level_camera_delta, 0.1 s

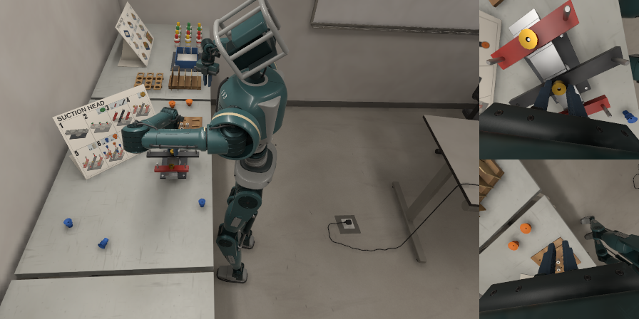R -104 926 1438, -1 100 -1, 94 1 -34, 14. L -234 1026 1018, -1 100 0, 79 1 -61, 30. Base. Camera 1970, 5 72 69, 100 -7 0

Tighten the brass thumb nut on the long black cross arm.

R500500500 L500500500500534500485 B500500500
